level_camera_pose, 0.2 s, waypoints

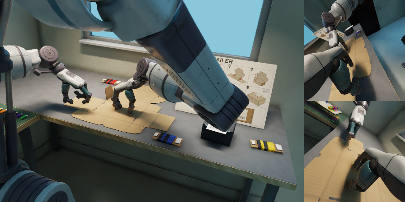R -107 552 1026, -1 100 0, -85 -1 53, 50, tips 21 24 153, 30 96 155, 6 93 154. L -322 536 1019, 11 99 -1, -98 11 14, 27, tips 24 -25 133, 25 -90 135, 8 -54 93. Base. Camera 575, 2 44 90, 100 -5 0
R473638506499600500415499553050t500500500i500500500m500500500 L420634505511599499402511514027t500500500i500500500m500500500 B500500500

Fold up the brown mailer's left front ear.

R474643505500600499415500553049i500496499 L419638504511599499402511514027t500500501i500501500
